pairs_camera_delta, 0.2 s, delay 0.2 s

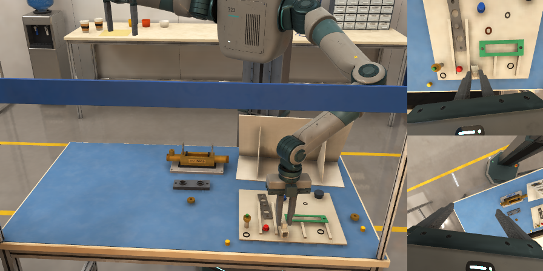R -338 -439 1689, 0 89 45, 83 25 -49, 128. L 257 273 1297, 0 89 45, 100 -2 5, 23. Base. Camera 889, 0 -89 -45

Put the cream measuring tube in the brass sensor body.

R: position x=+0 y=+0 z=+0 | L: position x=+0 y=+2 z=+1 rotation rx=-0.1 ry=+0.0 rz=+0.0 grip=-14 | base forward=+0 left=+0 turn_left=+0.0
